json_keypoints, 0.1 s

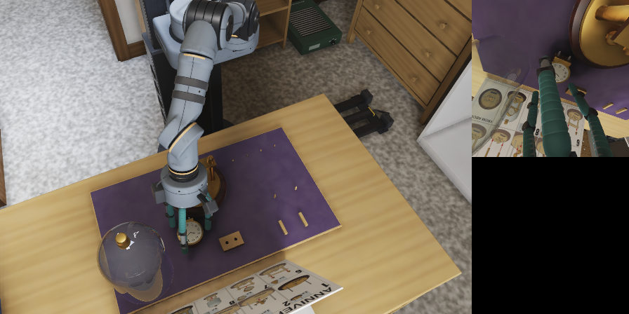R 623 -244 64, 27 -15 -95, -84 46 -30, 88. Base. Camera 1005 -293 975, -49 23 -84, 41 91 0
{"arm": {"points": [591.2, -226.0, 178.3, 668.2, -268.2, 80.2, 577.9, -218.9, 47.6]}, "base": [0.0, 0.0, 0.000]}

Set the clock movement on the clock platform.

{"arm": {"points": [594.1, -226.5, 166.0, 671.4, -269.5, 68.6, 581.4, -220.2, 35.2]}}
